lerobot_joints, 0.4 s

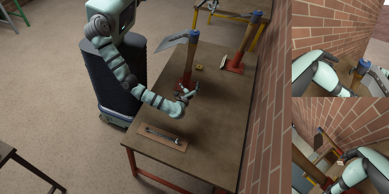R joints 46 23 -3 43 146 -100 20, 561 -141 845, -47 88 0, 88 47 0, 81, tips 12 -11 103, 18 89 104, 4 90 105. L joints 78 77 -50 96 153 -62 36, 519 154 1121, -37 -72 -59, -89 46 0, 61, tips 13 11 103, 13 -89 103, 6 -36 62. Torso joints 206. Base. Camera 674 -906 1657, -28 56 -78, 91 42 -3
{"right_j1.pos": 46.1, "right_j2.pos": 22.7, "right_j3.pos": -3.2, "right_j4.pos": 43.0, "right_j5.pos": 145.6, "right_j6.pos": -100.3, "right_j7.pos": 20.3, "right_grip.pos": 100, "right_thumb_x.pos": 12.5, "right_thumb_y.pos": -10.7, "right_thumb_z.pos": 103.2, "right_index_x.pos": 17.8, "right_index_y.pos": 89.1, "right_index_z.pos": 104.2, "right_middle_x.pos": 3.5, "right_middle_y.pos": 89.6, "right_middle_z.pos": 105.4, "left_j1.pos": 77.8, "left_j2.pos": 77.1, "left_j3.pos": -50.0, "left_j4.pos": 96.2, "left_j5.pos": 153.1, "left_j6.pos": -62.4, "left_j7.pos": 36.4, "left_grip.pos": 76, "left_thumb_x.pos": 13.1, "left_thumb_y.pos": 10.7, "left_thumb_z.pos": 102.9, "left_index_x.pos": 12.5, "left_index_y.pos": -89.4, "left_index_z.pos": 103.5, "left_middle_x.pos": 5.6, "left_middle_y.pos": -36.5, "left_middle_z.pos": 62.4, "t1.pos": 206.2, "forward.pos": 0.0, "left.pos": 0.0, "turn_left.pos": 0.0}

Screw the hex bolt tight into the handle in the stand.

{"right_j1.pos": 46.0, "right_j2.pos": 22.7, "right_j3.pos": -3.2, "right_j4.pos": 43.0, "right_j5.pos": 145.6, "right_j6.pos": -100.2, "right_j7.pos": 20.3, "right_grip.pos": 100, "right_thumb_x.pos": 12.6, "right_thumb_y.pos": -10.1, "right_thumb_z.pos": 103.0, "right_index_x.pos": 17.6, "right_index_y.pos": 88.7, "right_index_z.pos": 104.5, "right_middle_x.pos": 3.6, "right_middle_y.pos": 89.8, "right_middle_z.pos": 105.4, "left_j1.pos": 77.7, "left_j2.pos": 77.3, "left_j3.pos": -50.0, "left_j4.pos": 96.6, "left_j5.pos": 153.1, "left_j6.pos": -62.2, "left_j7.pos": 36.6, "left_grip.pos": 75, "left_thumb_x.pos": 13.2, "left_thumb_y.pos": 10.7, "left_thumb_z.pos": 102.9, "left_index_x.pos": 12.6, "left_index_y.pos": -89.4, "left_index_z.pos": 103.5, "left_middle_x.pos": 5.6, "left_middle_y.pos": -36.6, "left_middle_z.pos": 61.8, "t1.pos": 206.2, "forward.pos": 0.0, "left.pos": 0.0, "turn_left.pos": 0.0}
